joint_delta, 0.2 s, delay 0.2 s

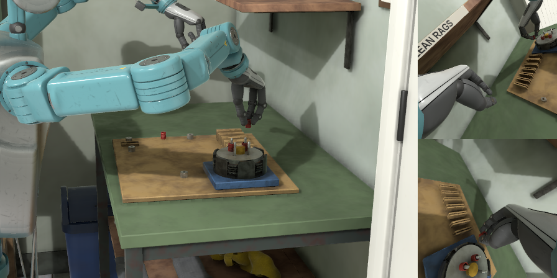R joints 127 58 -97 104 83 -65 33, 609 -254 136, 1 0 -100, 96 29 1, 6, tips 15 37 125, 24 58 126, 7 59 125. L joints 142 37 -109 88 -68 48 -173, 641 114 235, 13 -12 -98, -73 66 -18, 1, tips 16 -35 124, 16 -59 125, 7 -43 74. Torso joints 138. Base. Camera -153 -1614 561, 42 86 -29, 90 -44 1

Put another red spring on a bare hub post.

R528613481539535497421494t501507498i499497499m500497499 L501500500500500501500501t500501500i500500500m500500500 B500500500
